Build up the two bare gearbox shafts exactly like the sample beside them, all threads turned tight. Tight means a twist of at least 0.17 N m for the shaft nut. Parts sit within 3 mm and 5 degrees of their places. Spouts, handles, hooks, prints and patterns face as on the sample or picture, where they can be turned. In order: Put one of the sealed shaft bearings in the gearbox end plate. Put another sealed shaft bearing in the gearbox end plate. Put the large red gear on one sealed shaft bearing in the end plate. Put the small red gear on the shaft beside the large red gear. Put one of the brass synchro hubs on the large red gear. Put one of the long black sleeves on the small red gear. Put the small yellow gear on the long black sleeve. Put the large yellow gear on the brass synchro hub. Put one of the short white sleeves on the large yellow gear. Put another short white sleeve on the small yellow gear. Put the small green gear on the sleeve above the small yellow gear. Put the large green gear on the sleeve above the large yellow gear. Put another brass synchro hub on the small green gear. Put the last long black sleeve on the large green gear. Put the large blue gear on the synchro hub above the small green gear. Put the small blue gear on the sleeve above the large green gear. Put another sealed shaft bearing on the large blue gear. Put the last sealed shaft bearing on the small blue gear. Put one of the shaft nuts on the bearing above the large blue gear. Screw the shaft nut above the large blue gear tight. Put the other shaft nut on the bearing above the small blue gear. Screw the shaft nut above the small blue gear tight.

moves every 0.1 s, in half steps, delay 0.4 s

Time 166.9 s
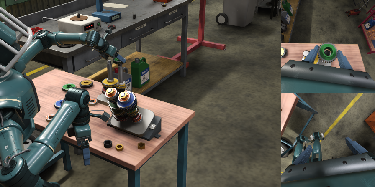C527 R445691510500600500532500405110e411664448 L466680696552570549569500427061e370653699

L497534500
L497540497
L499558498
L499576498e501520502
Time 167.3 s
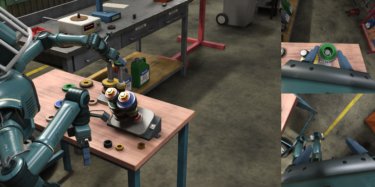C527 R445691510500600500532500405110e411664448 L467685696552570549569500427061e370656700

L499572498
L497556497500500500500
L497538497
L497522497
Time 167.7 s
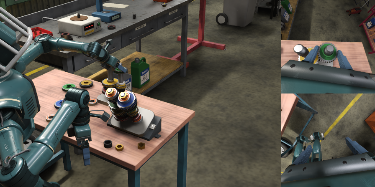C527 R445691510500600500532500405110e411664448 L467698696552569550569500428061e370660700

L497508497
hold
hold
L499506498500500503510
